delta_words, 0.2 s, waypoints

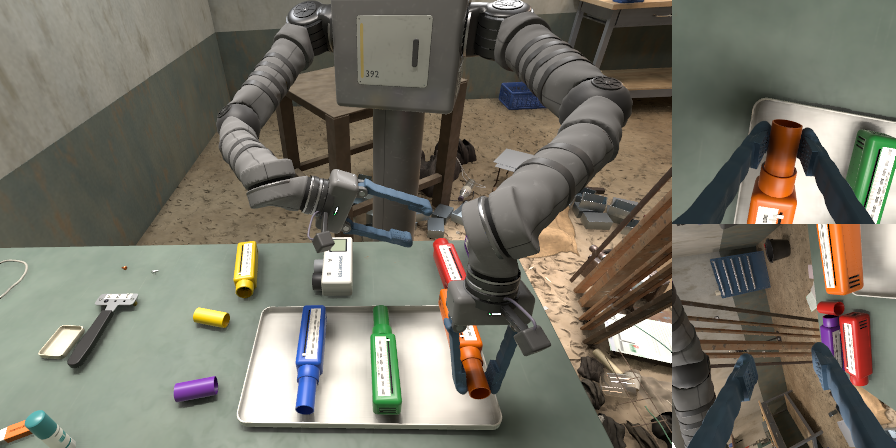R 110 402 526, 93 37 1, -37 93 3, 58. L 176 529 308, -1 98 -20, -100 -1 2, 28. Camera 609, -3 60 80, 100 6 0

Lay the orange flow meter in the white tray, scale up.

R right 1 up 1 tipaway 0 L down 30 tipaway 0 close 13
